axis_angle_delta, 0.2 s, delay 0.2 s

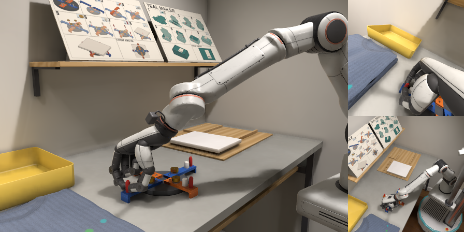R 380 664 24, -9 23 -97, 94 34 0, 1, tips 26 50 154, 26 80 156, 9 65 89, -14 61 79, -32 60 72. Base. Camera -278 972 358, 81 -56 -18, -57 -82 0

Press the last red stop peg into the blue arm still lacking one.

position: 0.0 0.0 -0.1; rotation: 0.11 0.99 0.06 0.1; gripper: 0.5; thumb: 0.0 -0.3 0.0; index: -0.1 0.4 0.0; middle: 0.0 -0.1 0.4; ring: 0.0 0.0 0.1; little: 0.0 -0.1 0.1
base: 0.0 0.0 0.0
